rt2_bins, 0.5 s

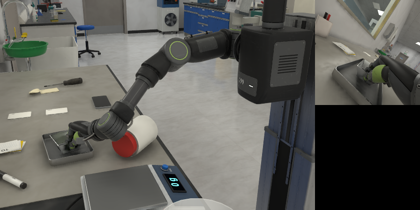R 659 -143 35, 37 -31 -88, 31 -85 43, 0, tips 15 45 112, 24 58 112, 7 56 115, -12 48 55, -26 45 51. Camera 673 854 533, -27 -89 -35, -96 30 -1

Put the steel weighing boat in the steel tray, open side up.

0 128 128 129 128 128 128 250 120 96 147 129 143 134 130 149 140 128 128 128 128 128 128
